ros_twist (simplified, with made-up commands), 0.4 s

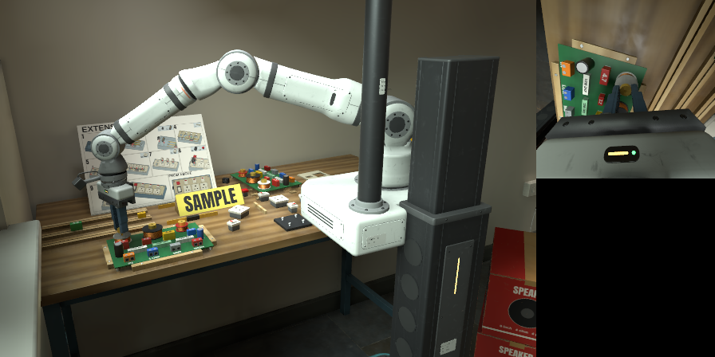R 305 664 60, 0 -1 -100, 92 39 -1, 20. Base. Camera -860 716 544, 88 -36 -31, -39 -92 -2

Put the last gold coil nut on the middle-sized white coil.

twist: {linear: {x: 0.003, y: -0.001, z: -0.005}, angular: {x: 0.00, y: 0.00, z: 0.00}}
gripper: {position: 0.000}
cmd_vel: {linear: {x: 0.000, y: 0.000}, angular: {z: 0.000}}
